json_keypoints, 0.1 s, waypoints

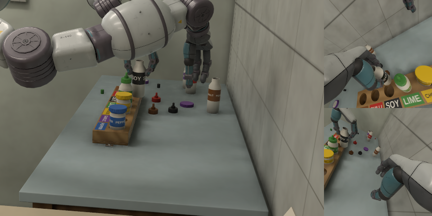R 878 -1 217, 0 0 -100, 23 97 0, 64, tips 22 16 154, 34 100 155, 9 100 155. L 641 266 163, 1 0 -100, -96 -28 -1, 40, tips 21 -28 153, 34 -88 155, 9 -89 154. Base. Camera 1040 -1432 554, -17 94 -29, 98 20 7
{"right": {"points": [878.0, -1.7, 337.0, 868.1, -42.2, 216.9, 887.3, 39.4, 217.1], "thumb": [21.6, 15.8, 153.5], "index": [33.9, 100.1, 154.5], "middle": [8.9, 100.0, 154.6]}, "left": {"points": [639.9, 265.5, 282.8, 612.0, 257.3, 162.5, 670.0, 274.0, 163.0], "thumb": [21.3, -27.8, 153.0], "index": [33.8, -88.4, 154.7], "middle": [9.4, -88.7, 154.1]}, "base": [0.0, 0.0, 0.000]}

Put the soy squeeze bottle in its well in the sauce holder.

{"right": {"points": [878.1, -1.8, 337.8, 868.0, -42.0, 217.6, 887.4, 39.9, 218.0], "thumb": [21.7, 15.2, 153.5], "index": [33.9, 100.6, 154.5], "middle": [8.9, 100.1, 154.6]}, "left": {"points": [608.2, 272.7, 280.7, 587.4, 265.8, 160.5, 631.4, 278.6, 160.9], "thumb": [22.2, -40.7, 150.6], "index": [32.9, -82.3, 152.9], "middle": [9.2, -82.8, 152.3]}, "base": [0.4, 0.0, 0.000]}
